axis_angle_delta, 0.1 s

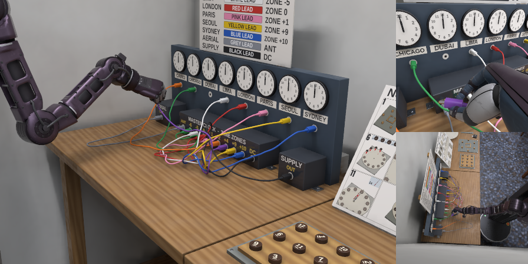R 227 -605 139, 56 -37 -74, -46 -88 9, 4, tips 13 28 104, 13 50 105, 6 37 54, -8 36 48, -18 35 44. Base. Camera -1183 -294 492, 91 -28 -31, -30 -95 0

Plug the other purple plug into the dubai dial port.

position: -1.2 -3.9 0.6; rotation: -0.19 0.09 -0.98 16.4; gripper: 0.0; thumb: 0.1 1.6 -0.5; index: 0.2 -1.4 -0.5; middle: 0.0 0.0 0.0; ring: 0.0 0.0 -0.1; little: 0.0 0.0 0.0
base: 0.0 0.0 0.0
